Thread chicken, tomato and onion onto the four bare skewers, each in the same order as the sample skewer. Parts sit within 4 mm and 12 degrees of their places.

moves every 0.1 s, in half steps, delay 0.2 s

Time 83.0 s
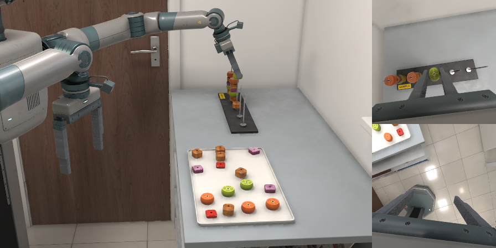C524 R435648517500600500459500409128e379592454 L557668740541591502506500400036e445613747

L497618498e506514494
L497622498e510514492
L497602498e513514492
L497572498500500500521e512510493
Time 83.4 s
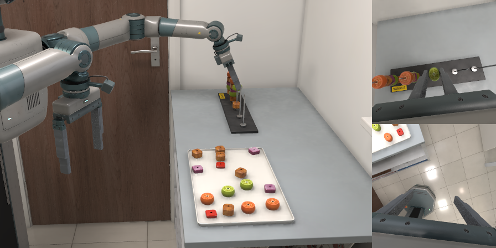C524 R435648518500600500459500409128e379592454 L557685740540591502506500400035e445615747

L497538498e508506496
Le506504494
hold
L497498501
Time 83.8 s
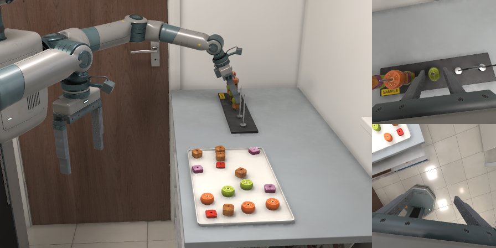C524 R435648517500600500459500409128e379592454 L557694740540591502506500400056e446617746

hold
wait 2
L491470499
L483440496
L474402492
